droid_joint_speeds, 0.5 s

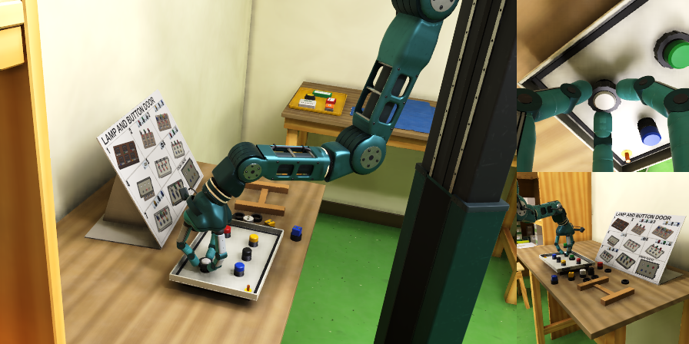R joints -10 8 87 -9 -56 -166, 495 56 56, 0 0 -100, -100 3 0, 26, tips 0 -20 152, 20 11 152, -18 11 152. Torso joints 844. Base. Camera 643 970 696, -24 -88 -42, -97 22 9

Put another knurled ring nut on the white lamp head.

[0.00, 0.01, -0.07, -0.01, 0.06, 0.01, 0.92, 0.000, 0.000, 0.000, 0.000, 0.000, -0.002, 0.000, 0.000, -0.002, 0.000, 0.000, 0.000, 0.000]
